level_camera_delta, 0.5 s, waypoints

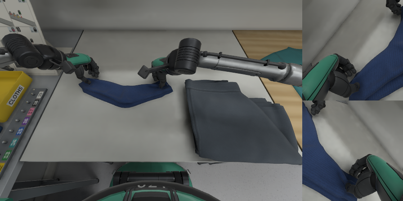R 31 388 316, 0 100 -1, -38 1 92, 26, tips 15 27 124, 21 67 125, 4 67 125, -12 68 122, -28 69 109. L -245 387 334, 0 100 -1, -43 -1 -90, 25, tips 15 -27 125, 21 -67 125, 4 -67 125, -13 -67 122, -27 -69 109. Base. Head 0 48. Camera 1210, 0 86 50, 100 0 0

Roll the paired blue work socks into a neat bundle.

R498486506501500500513t500495500i500505500m500505500r500505500l500505500 L502486506500500500512t500505500i500495500m500494500r500495500l500495500 B500500500 E500500
